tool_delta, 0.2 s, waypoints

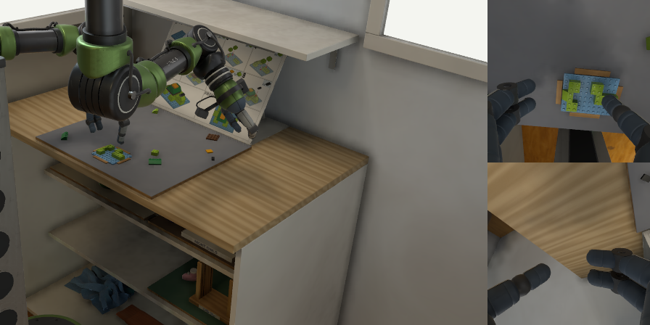R 62 639 1378, 44 87 22, -44 0 90, 35, tips 0 -27 129, 12 26 130, -12 26 130. L -288 718 1499, -2 100 1, 79 2 -62, 74, tips 0 46 146, 12 -45 147, -12 -45 147. Base. Camera 779, 4 46 89, 100 -8 0

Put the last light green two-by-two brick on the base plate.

R500500500500500500501t500500500i500500500m500500500 L511517496502500515478t500489500i500512500m500512500 B500500500
